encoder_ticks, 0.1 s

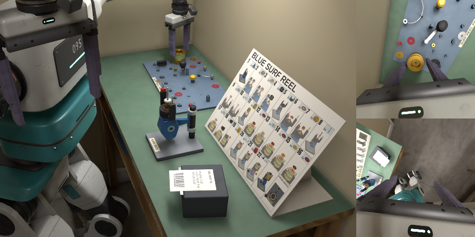R joints 163 61 -108 116 143 -115 100, 243 -279 405, 0 0 -100, -63 -78 0, 128. L joints 94 102 -101 71 92 -83 -62, 253 718 63, 0 0 -100, -52 -85 0, 72. Torso joints 320. Base. Camera 552 -786 757, -16 81 -56, 98 20 1
3897,2748,815,3366,3670,734,3191,128,3115,3203,899,2854,3091,1104,1341,72,320,0,0,2048

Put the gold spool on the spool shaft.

3897,2748,815,3366,3670,734,3191,128,3098,3195,863,2846,3114,1153,1338,72,320,0,0,2048
